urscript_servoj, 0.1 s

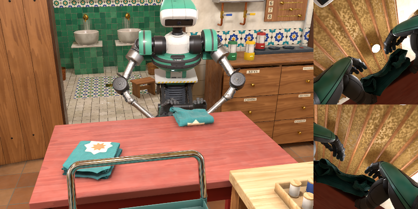R joints 44 34 -84 81 -118 -82 143, 516 -46 12, 91 37 18, -22 6 97, 75, tips 15 2 124, 21 92 125, 4 92 125, -13 91 122, -28 93 108. L joints 54 33 -103 85 -99 -99 125, 502 72 5, 98 -13 17, 19 11 -98, 75, tips 15 -2 125, 21 -91 126, 4 -91 125, -12 -91 122, -28 -95 107. Torso joints 175. Base. Camera 2034 -195 644, -93 3 -36, 4 100 -1
servoj([0.7669, 0.5879, -1.4619, 1.4157, -2.0627, -1.4388, 2.5000]) # right
rq_move(55) # right
set_thumb([0.015, 0.002, 0.124]) # right
set_index([0.021, 0.092, 0.125]) # right
set_middle([0.004, 0.092, 0.125]) # right
set_ring([-0.013, 0.091, 0.122]) # right
set_little([-0.028, 0.093, 0.108]) # right
servoj([0.9493, 0.5736, -1.8061, 1.4772, -1.7307, -1.7237, 2.1869]) # left
rq_move(57) # left
set_thumb([0.015, -0.002, 0.125]) # left
set_index([0.021, -0.091, 0.126]) # left
set_middle([0.004, -0.091, 0.125]) # left
set_ring([-0.012, -0.091, 0.122]) # left
set_little([-0.028, -0.095, 0.107]) # left
set_torso([0.175])
set_base([0.000, 0.000, 0.0000])

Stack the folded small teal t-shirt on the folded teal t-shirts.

servoj([0.7695, 0.5896, -1.4604, 1.4179, -2.0612, -1.4360, 2.5013]) # right
rq_move(74) # right
set_thumb([0.015, 0.007, 0.124]) # right
set_index([0.021, 0.088, 0.125]) # right
set_middle([0.004, 0.091, 0.125]) # right
set_ring([-0.013, 0.086, 0.122]) # right
set_little([-0.028, 0.088, 0.109]) # right
servoj([0.9525, 0.5817, -1.8048, 1.4899, -1.7305, -1.7201, 2.1833]) # left
rq_move(76) # left
set_thumb([0.015, -0.006, 0.125]) # left
set_index([0.021, -0.088, 0.126]) # left
set_middle([0.004, -0.086, 0.125]) # left
set_ring([-0.012, -0.086, 0.122]) # left
set_little([-0.028, -0.091, 0.109]) # left
set_base([0.000, 0.000, -0.0001])
